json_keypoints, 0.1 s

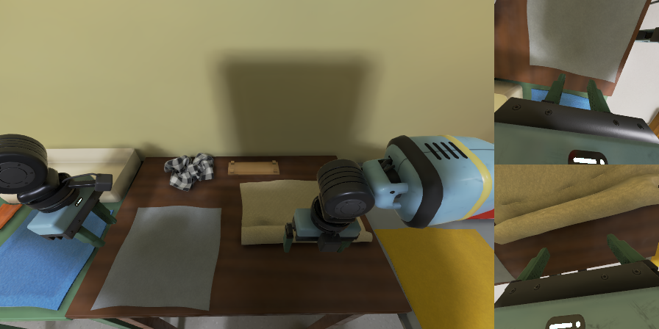R 381 -150 883, 0 -1 -100, 0 -100 1, 109. L 398 316 923, 0 -14 -99, -100 1 0, 42. Base. Head 0 45. Camera 185 0 1337, 71 0 -70, 0 -100 0
{"right": {"points": [381.0, -149.7, 1002.7, 380.9, -85.7, 882.3, 380.4, -215.1, 883.0]}, "left": {"points": [398.2, 332.0, 1041.9, 366.6, 316.1, 923.1, 428.8, 315.2, 923.0]}, "base": [0.0, 0.0, 0.000], "head": [0.000, 0.779]}

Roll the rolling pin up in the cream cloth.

{"right": {"points": [384.1, -149.6, 967.7, 383.9, -85.7, 847.2, 383.4, -215.1, 848.1]}, "left": {"points": [398.7, 331.8, 1041.6, 367.0, 315.9, 922.9, 429.2, 315.0, 922.7]}, "base": [-0.1, -0.2, 0.000]}
